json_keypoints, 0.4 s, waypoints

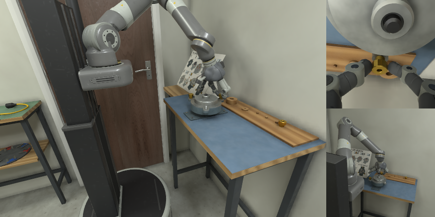R 597 -50 86, 41 7 -91, -19 98 -1, 25, tips 0 -26 176, 30 124 157, 0 22 178, -30 123 159. Camera 176 -758 372, 15 90 -41, 98 -19 -7
{"arm": {"points": [547.0, -58.8, 194.5, 600.9, -71.9, 85.8, 592.6, -28.0, 85.6], "thumb": [0.0, -25.9, 176.3], "index": [30.3, 124.3, 156.9], "middle": [0.0, 22.1, 177.7], "ring": [-30.3, 122.9, 158.7]}}

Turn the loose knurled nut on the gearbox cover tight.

{"arm": {"points": [546.7, -54.2, 194.1, 598.4, -60.9, 85.3, 595.5, -36.7, 85.2], "thumb": [0.0, 3.2, 163.2], "index": [30.3, 114.7, 164.5], "middle": [0.0, -20.0, 155.3], "ring": [-30.3, 113.0, 166.3]}}
